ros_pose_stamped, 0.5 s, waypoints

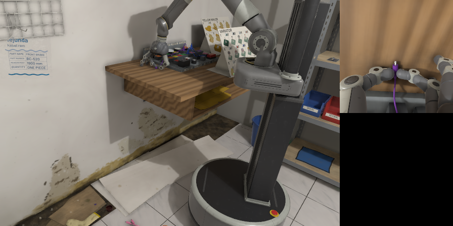R 634 -233 866, 13 -4 -99, 95 -28 14, 4, tips 0 -17 157, 30 95 176, 0 10 160, -30 94 176. Base. Camera 218 1287 1351, 18 -87 -45, -97 -23 7
pose: {position: {x: 0.6342, y: -0.2328, z: 0.8661}, orientation: {x: 0.800, y: 0.596, z: 0.040, w: 0.058}}
gripper: {position: 0.0038}
thumb: {thumb_x: 0.0000, thumb_y: -0.0168, thumb_z: 0.1572}
index: {index_x: 0.0303, index_y: 0.0949, index_z: 0.1759}
middle: {middle_x: 0.0000, middle_y: 0.0103, middle_z: 0.1599}
ring: {ring_x: -0.0303, ring_y: 0.0945, ring_z: 0.1762}
base: {forward: 0.0000, left: 0.0000, turn_left: 0.000}

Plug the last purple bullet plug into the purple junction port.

pose: {position: {x: 0.6341, y: -0.2319, z: 0.8658}, orientation: {x: 0.800, y: 0.596, z: 0.040, w: 0.057}}
gripper: {position: 0.0257}
thumb: {thumb_x: 0.0000, thumb_y: -0.0266, thumb_z: 0.1577}
index: {index_x: 0.0303, index_y: 0.1104, index_z: 0.1679}
middle: {middle_x: 0.0000, middle_y: 0.0237, middle_z: 0.1599}
ring: {ring_x: -0.0303, ring_y: 0.1120, ring_z: 0.1662}
